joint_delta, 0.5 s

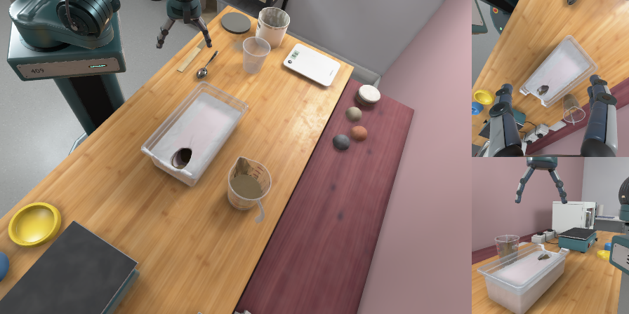R joints -63 -2 -3 108 0 75 -26, 233 352 1178, 0 0 -100, 0 100 0, 106, tips 0 -63 122, 10 62 123, -10 62 123. Torso joints 779. Camera 821 257 1674, -42 24 -87, 26 96 14

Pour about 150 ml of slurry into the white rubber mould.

R498503498484500518499500 T477
